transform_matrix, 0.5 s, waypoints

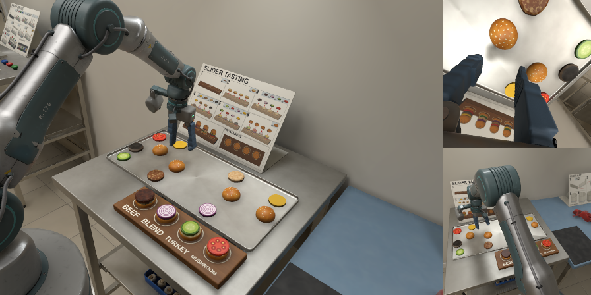R 624 -222 71, 1 10 -100, 29 95 10, 60. Base. Camera -321 -434 648, 85 4 -52, 8 -99 6
matrix: -0.957 0.289 0.009 0.624 0.289 0.952 0.098 -0.222 0.020 0.096 -0.995 0.071; gripper: 0.060
base: 0.000 0.000 0.000

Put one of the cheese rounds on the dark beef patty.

matrix: -0.935 0.353 0.027 0.696 0.354 0.930 0.098 -0.196 0.010 0.101 -0.995 0.054
